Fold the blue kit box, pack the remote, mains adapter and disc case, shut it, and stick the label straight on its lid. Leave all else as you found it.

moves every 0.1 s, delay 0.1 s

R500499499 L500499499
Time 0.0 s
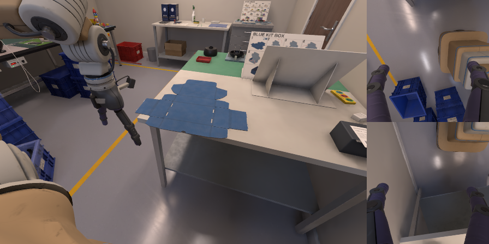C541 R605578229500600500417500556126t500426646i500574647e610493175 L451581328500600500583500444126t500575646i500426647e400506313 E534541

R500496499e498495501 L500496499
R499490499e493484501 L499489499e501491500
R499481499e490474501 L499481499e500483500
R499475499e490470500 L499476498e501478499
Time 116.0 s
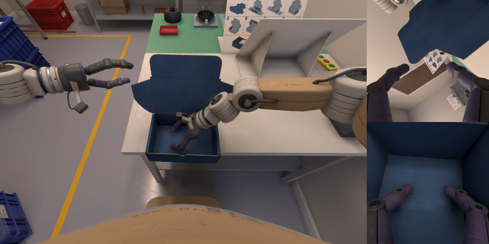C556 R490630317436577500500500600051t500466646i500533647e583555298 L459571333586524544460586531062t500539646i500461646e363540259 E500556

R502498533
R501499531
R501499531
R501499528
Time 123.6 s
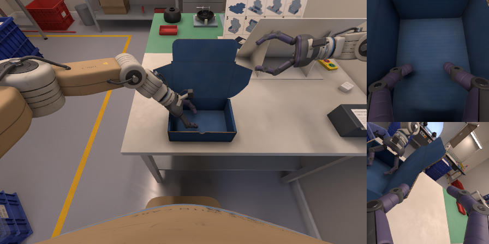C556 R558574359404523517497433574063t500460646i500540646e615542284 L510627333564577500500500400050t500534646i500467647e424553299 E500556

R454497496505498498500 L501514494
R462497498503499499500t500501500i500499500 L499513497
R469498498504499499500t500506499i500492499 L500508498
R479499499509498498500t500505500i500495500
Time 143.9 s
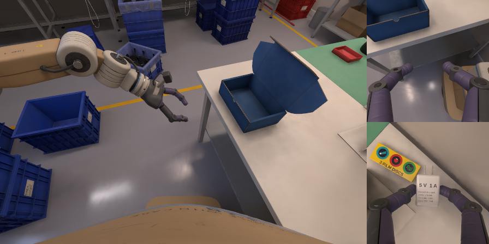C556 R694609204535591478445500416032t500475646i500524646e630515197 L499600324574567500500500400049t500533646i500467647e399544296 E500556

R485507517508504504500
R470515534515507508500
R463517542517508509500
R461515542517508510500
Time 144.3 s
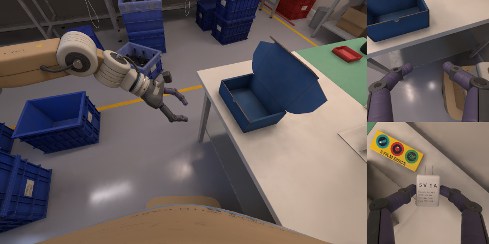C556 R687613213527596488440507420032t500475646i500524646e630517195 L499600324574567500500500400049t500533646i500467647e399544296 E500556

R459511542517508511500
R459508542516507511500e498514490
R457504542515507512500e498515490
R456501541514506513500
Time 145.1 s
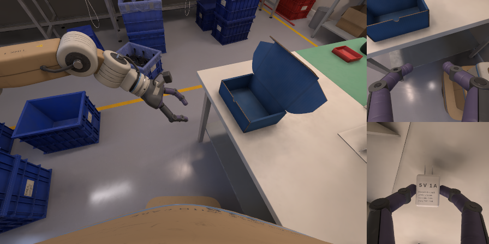C556 R651618249495597526422513438032t500475646i500524646e628526189 L499600324574567500500500400049t500533646i500467647e399544296 E500556

R453488535511501514500e501512499
R453486534510500514500e502514500
R452483532509499514500e503512501
R451481530508497514500e504512504
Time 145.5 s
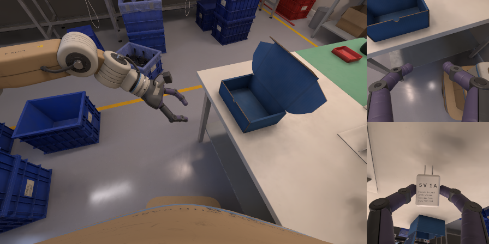C556 R631613264478589539420506441032t500475646i500524646e629531189 L499600324574567500500500400049t500533646i500467647e399544296 E500556

R451479529508495514500
R451478527507494513500
R451476525507491511500
R451475523507488510500
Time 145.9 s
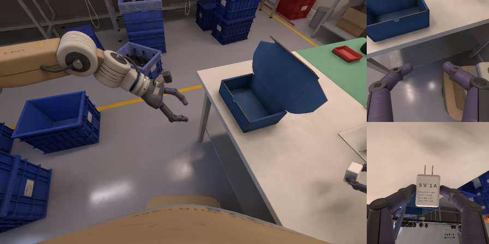C556 R608603278457578545425497434032t500475646i500524646e631534192 L499600324574567500500500400049t500533646i500467647e399544296 E500556

R450473523508484508500e513507523
R450472523508481505500e514507532
R453474522508477501500e516504542
R457475522509474498500
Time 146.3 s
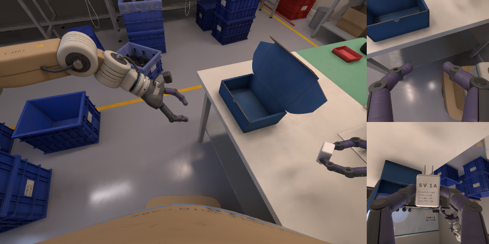C556 R590594286442571541442499419032t500475646i500524646e637536205 L499600324574567500500500400049t500533646i500467647e399544296 E500556

R461477523511472494500
R467481523511472492500
R471485523511473490500
R473488524511474489500
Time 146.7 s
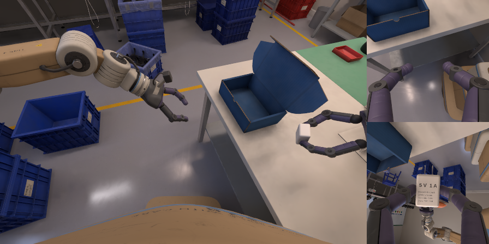C556 R574585296435572525480516403032t500475646i500524646e641535230 L499600324574567500500500400049t500533646i500467647e399544296 E500556

R474491526511474488500
R475494528511475487500e485491566
R475497530512476485500e478488565
R476500531512476484500e470485562
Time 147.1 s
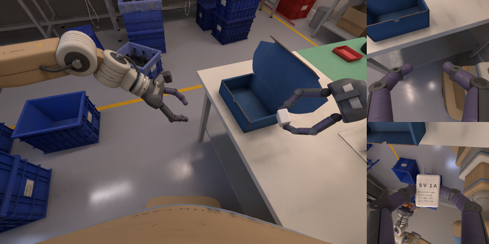C556 R564583307441580514520531407032t500475646i500524646e636532257 L499600324574567500500500400049t500533646i500467647e399544295 E500556

R475504535512476483500e464484561
R476508538511478482500e458477555
R478513542511481481500e450473550
R482517547512483479500e445477545
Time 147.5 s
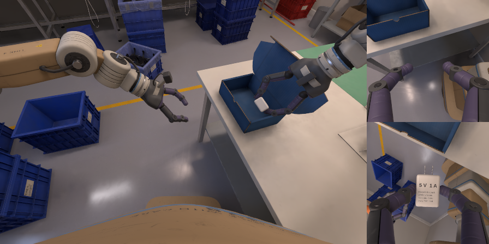C556 R554586323459591510558534427032t500475646i500524646e618523280 L499600323574567500500500400049t500533646i500467647e399544295 E500556

R488522550512487478500e442483539
R496525551511492477500e439487533
R506527551511497476500
R514525549512501476500
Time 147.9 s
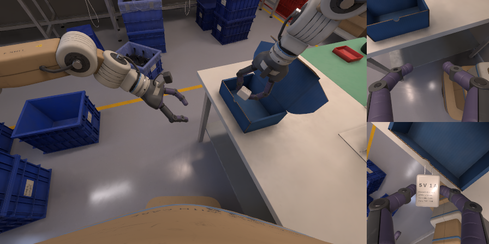C556 R552597344487597518579521443032t500475646i500524646e594517294 L499600323574567500500500400049t500533646i500467647e400544295 E500556

R522525545512504474500
R526522541512505474500
R518512525508504483500
R508503508
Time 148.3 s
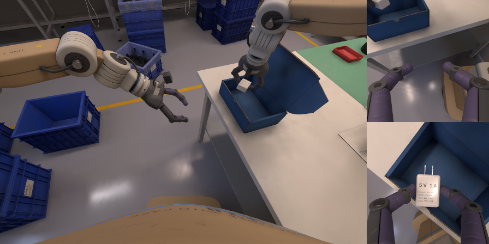C557 R561607363521593531581501442032t500475646i500524646e574523300 L499600323574567500500500400049t500533646i500467647e400544295 E500556

R503500499502501499500
hold
R502500499
R507506501501500499500
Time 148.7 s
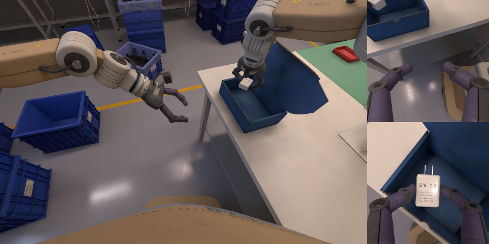C556 R562607364524591533581501441032t500475646i500524646e574523300 L499600323574567500500500400049t500533646i500467647e400544295 E500556

R513513502
R511522501
R506528499501500500500
R502530498
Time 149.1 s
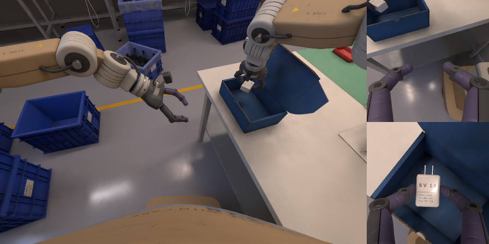C556 R565614365524591533581500441032t500475646i500524646e575529301 L499600323574567500500500400049t500533646i500467647e400544295 E500556

R501530498
R500525499e494524501
R500519499
R501513498
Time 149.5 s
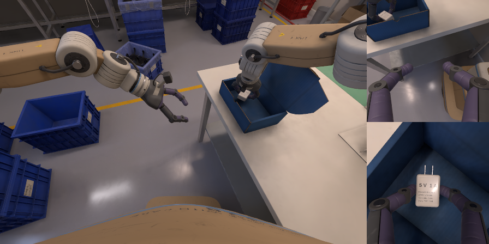C557 R566627366525591534581500441032t500475646i500524646e574538301 L499600323574567500500500400049t500533646i500467647e400544295 E500556

R500508498t500510497i500484495
R500502498t500503499i500495499
Rt500499500i500501500
Rt500497500i500503500
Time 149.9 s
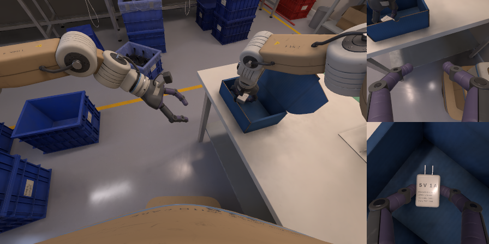C556 R566629366525591534581500441035t500474646i500525646e574539301 L499600323574567500500500400049t500533646i500467647e400544295 E500556

Rt500495500i500505500
Rt500494500i500505500
Rt500497500
hold
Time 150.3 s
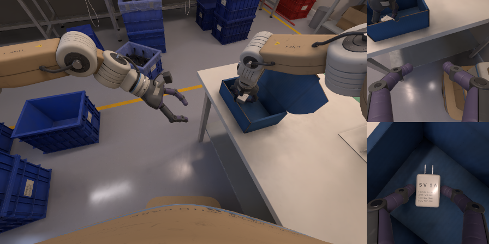C557 R566630365524591534581500441045t500469646i500530647e574539301 L499600323574567500500500400049t500533646i500467647e400544295 E500556

hold
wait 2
R500493498
R500485498
R500471499
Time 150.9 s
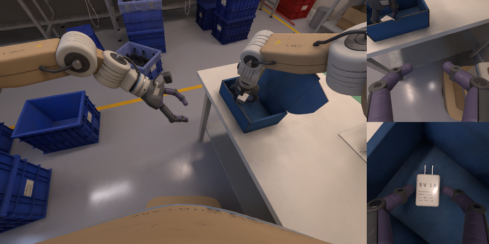C557 R566626365524591534581501441046t500469646i500531647e574538301 L499600323574567500500500400049t500533646i500467647e400544295 E500556

R499459498
R494453496
R489454494
R491470495
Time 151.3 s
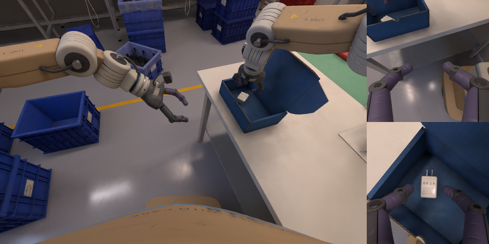C556 R563608365524591535581501441046t500469646i500531647e576526300 L499600323574567500500500400049t500533646i500467647e400544295 E500556

hold
hold
R501499499
R497497498501501501500t500493500i500506500
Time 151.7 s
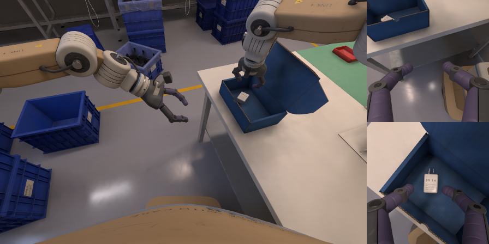C557 R562607364524591534581501441046t500469646i500531647e575525300 L499600323574567500500500400049t500533646i500467647e400544295 E500556

R476489498505502508500t500486500i500514500
R455481495509504515500
R450482480507508520500
R456489463501511524500
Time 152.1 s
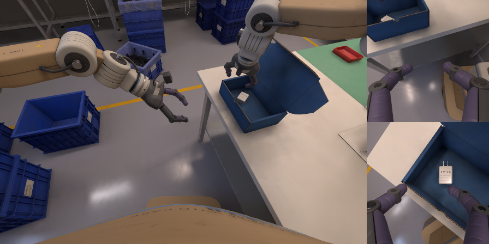C557 R547601362511590541575520437072t500455646i500544647e578522299 L499600323574567500500500400049t500533646i500467647e400544295 E500556

R477499450492514524500
R498506443485515522500
R514510441480514519500e548505485
R524511441477513518500e549507480
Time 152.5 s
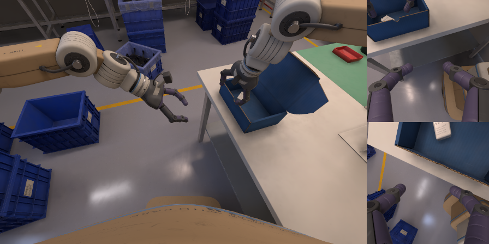C556 R543603340489596527552528419073t500455646i500545647e595524295 L499600323574567500500500400049t500533646i500467647e400544295 E500556

R531510441475512519500e556512472
R534509443475510520500e557519465
R537507445477509521500e557522457
R540506445480508523500e556527447
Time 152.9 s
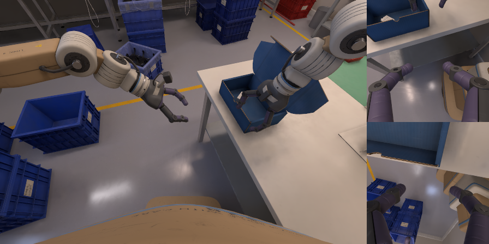C556 R556607316464593499532511406074t500455646i500545647e620531280 L499600323574567500500500400049t500533646i500467647e400544295 E500556

R543505447484509524500
R545505449489510524500
R548505450494512523500
R550505452498513520500
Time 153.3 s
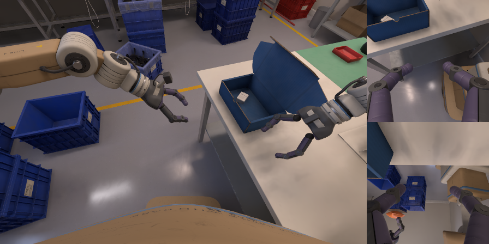C556 R573609295434575493515504401074t500455646i500545647e638539249 L499600323574567500500500400049t500533646i500467647e399544295 E500556

R550505454503514515500
R550506455506514511500
R551506455508514505500e497491434
R549506457509514500500e491491441
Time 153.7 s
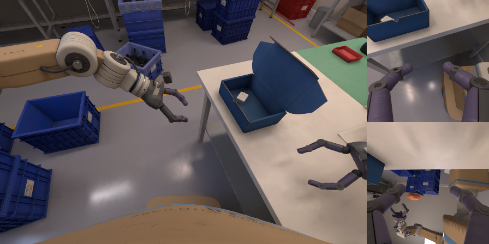C556 R595611277423563513494513401074t500455646i500545647e640536218 L499600324574567500500500400049t500533646i500467647e399544296 E500556

R549506458510513495500e487489447
R549507458510511491500e486486454
R549507459509509486500e483487463
R550507460507508483500
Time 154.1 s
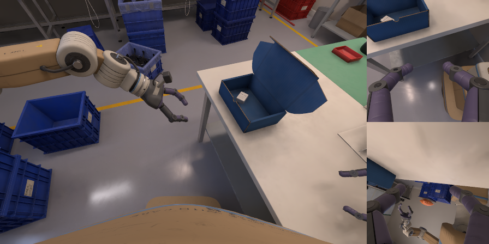C556 R616615260435568535479529407074t500455646i500545647e634530198 L499600324574567500500500400049t500533646i500467647e399544296 E500556

R550507463506505480500
R550507464504503478500
R551507465502502477500
R553506465500500475500
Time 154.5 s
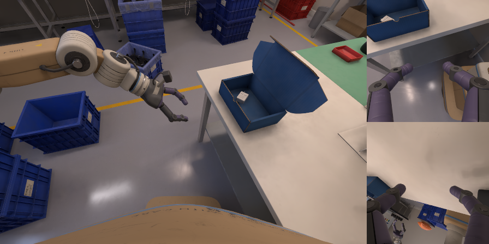C556 R639619245460581543485541410074t500455646i500545647e628524189 L499600324574567500500500400049t500533646i500467647e399544296 E500556

R553505468499498474500
R554503468497497473500e494495493
R553500470495497474500
R554498471494496474500
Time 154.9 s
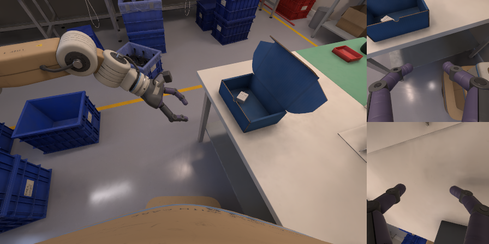C556 R663621232491591539504540408074t500455646i500545647e626521187 L499600324574567500500500400049t500533646i500467647e399544296 E500556

R555495471493495474500
R555492471492495473500
R553488472490495474500
R554484472489495474500e501499501
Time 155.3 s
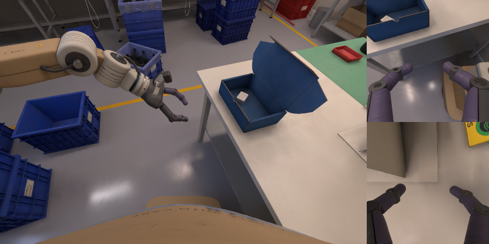C556 R687618219522593529524524406074t500455646i500545647e625519187 L499600324574567500500500400049t500533646i500467647e399544296 E500556

R554480473488494474500e501500501
R548479476489495476500e502501502
R529485486493497485500e501500502
R510493495497499493500
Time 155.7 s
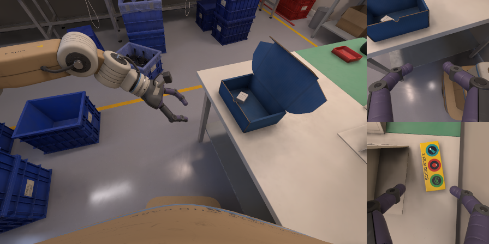C556 R707611209549585518535500406074t500455646i500545647e626519188 L499600324574567500500500400049t500533646i500467647e399544296 E500556

hold
hold
hold
hold
R499499500
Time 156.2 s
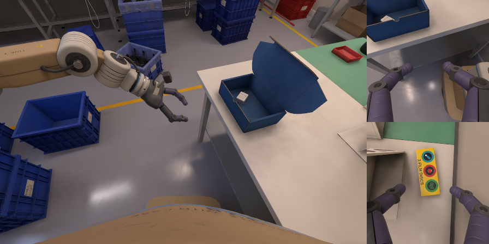C556 R707611209550585518534500406074t500455646i500545647e626519187 L499600324574567500500500400049t500533646i500467647e399544296 E500556

R499499501
R499499500
hold
hold
R507511501t500502500i500498500
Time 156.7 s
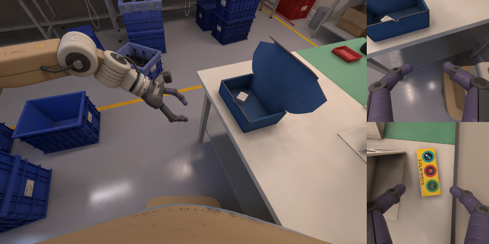C556 R707611209550585518534500406073t500455646i500545647e626519188 L499600324574567500500500400049t500533646i500467647e399544296 E500556

R515524504t500506500i500493500
R519531506t500501500i500499500
R519530506
R517527506500501500500
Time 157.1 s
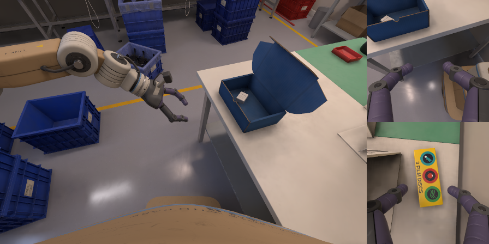C556 R714623212549585518535500406069t500457646i500542647e632531194 L499600324574567500500500400049t500533646i500467647e399544296 E500556

R515522505t500506500i500494500
R511516503t500512500i500488500
R507509503t500512500i500488500
R502503501t500511500i500489500
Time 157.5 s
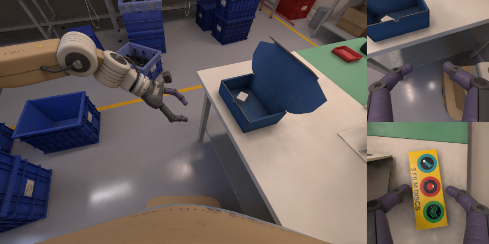C556 R720631214549585518534500406051t500466646i500534647e635541201 L499600324574567500500500400049t500533646i500467647e399544296 E500556

Rt500503500i500495499
Rt500507498i500488497
Rt500511497i500480495
Rt500512497
Rt500514497i500479495
hold
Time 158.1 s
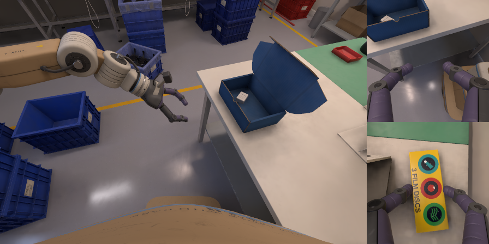C556 R720631213550585518534500406047t500468646i500532646e636542202 L499600324574567500500500400049t500533646i500467647e399544296 E500556

hold
R498495499
R495489498
R485476493
R474464490e485460471
R468452488e477453467
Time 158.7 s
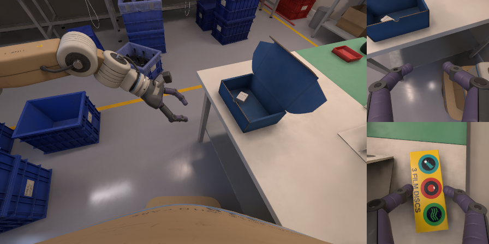C556 R716625212550585517533500406047t500468646i500532646e632531194 L499600324574567500500500400049t500533646i500467647e399544296 E500556

R469450489
R480466494
hold
R500498500
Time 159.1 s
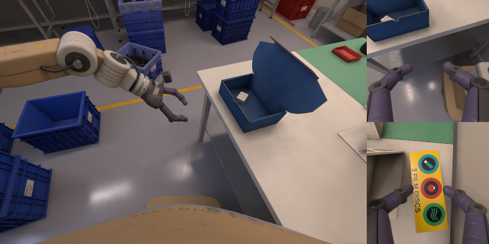C556 R706610209550585517534499406047t500468646i500532646e626518188 L499600324574567500500500400049t500533646i500467647e400544296 E500556

hold
hold
hold
R498497498
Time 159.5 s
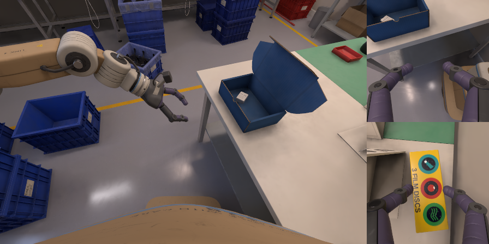C556 R706610209550585518534500406047t500468646i500532646e625518187 L499600324574567500500500400049t500533646i500467647e399544296 E500556

R498497497
hold
hold
hold
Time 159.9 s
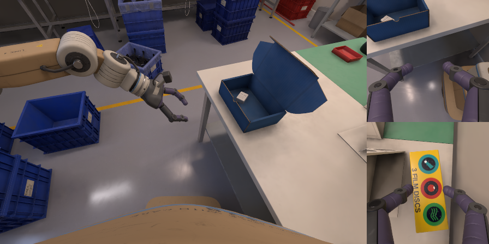C556 R706609208550585518534500406047t500468646i500532646e625518187 L499600324574567500500500400049t500533646i500467647e399544296 E500556

R480504510506503510500
R462510520512507520500
R453510524513510525500
R451508524512512527500
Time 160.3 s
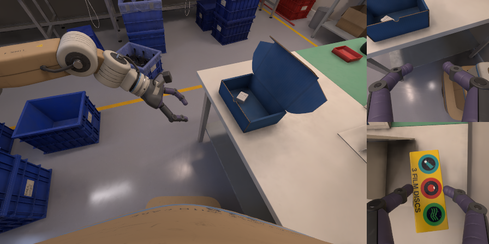C556 R693613215531591526523519405047t500468646i500532646e624517187 L499600324574567500500500400049t500533646i500467647e399544296 E500556

R450504522510512528500
R449500522509512529500
R450496520507513529500e503504502
R448493520506513530500
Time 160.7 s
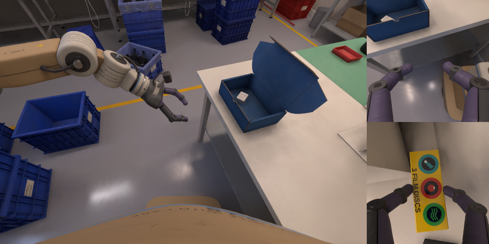C556 R672614225500594535495535406047t500468646i500532646e625517187 L499600324574567500500500400049t500533646i500467647e399544296 E500556

R449490519504512530500
R450488519502512530500
R451485519500511530500
R450482519500511531500
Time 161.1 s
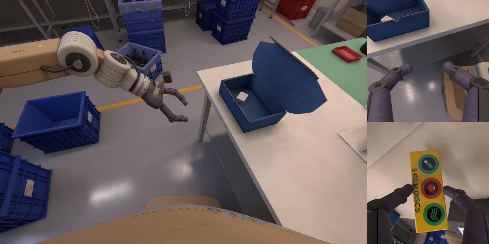C556 R651610233469586541464529411047t500468646i500532646e625517188 L499600324574567500500500400049t500533646i500467647e399544296 E500556

R452480518498510531500
R453478519497508531500
R453476520495507532500
R454475520494505532500
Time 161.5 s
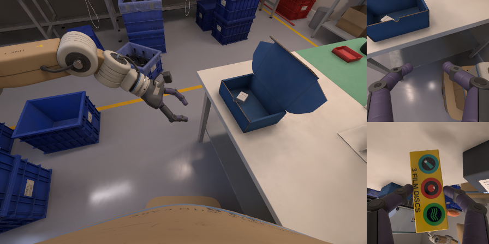C556 R631601242441568543445505417047t500468646i500532646e627519190 L499600324574567500500500400049t500533646i500467647e399544296 E500556

R456474521493503532500e512515513
R456473523493500532500
R455473526493496531500
R454474528493492529500
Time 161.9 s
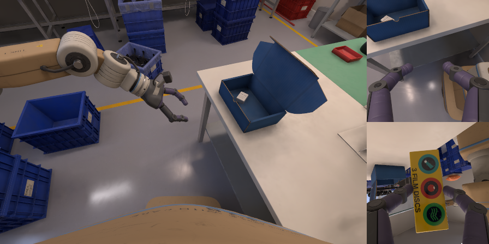C556 R612590251416540538450472418047t500468646i500532646e632526195 L499600324574567500500500400049t500533646i500467647e399544296 E500556

R454478532496487524500
R453482536501482520500
R454487540507480513500
R454490543512478506500
